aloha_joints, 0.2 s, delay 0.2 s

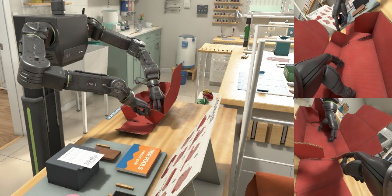R joints 66 56 -88 102 69 -33 6, 530 -173 54, 7 7 -100, 72 69 10, 0, tips 28 65 79, 24 92 102, 4 34 54, -8 31 49, -19 31 46. L joints 64 33 -89 90 62 -40 10, 531 36 14, 1 -1 -100, -60 80 -1, 71, tips 13 3 104, 19 -79 106, 5 -81 104, -8 -35 50, -18 -34 45. Torso joints 760. Base. Camera 879 -1169 535, -29 89 -34, 95 31 2
[1.119, 0.576, -1.548, 1.576, 1.079, -0.700, 0.174, 0.88, 0.013, 0.003, 0.104, 0.019, -0.079, 0.106, 0.005, -0.081, 0.104, -0.008, -0.035, 0.050, -0.018, -0.034, 0.045, 1.158, 0.977, -1.543, 1.772, 1.200, -0.574, 0.110, 0.00, 0.028, 0.065, 0.079, 0.024, 0.092, 0.102, 0.004, 0.034, 0.054, -0.008, 0.031, 0.049, -0.019, 0.031, 0.046, 0.760, 0.000, 0.000, 0.000]

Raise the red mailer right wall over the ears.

[1.100, 0.564, -1.561, 1.544, 1.077, -0.686, 0.160, 0.84, 0.013, 0.001, 0.105, 0.020, -0.079, 0.106, 0.005, -0.080, 0.105, -0.008, -0.035, 0.053, -0.018, -0.033, 0.048, 1.149, 1.030, -1.543, 1.762, 1.311, -0.513, -0.021, 0.00, 0.028, 0.065, 0.079, 0.024, 0.092, 0.102, 0.004, 0.034, 0.054, -0.008, 0.032, 0.050, -0.019, 0.031, 0.046, 0.759, 0.000, 0.000, 0.000]
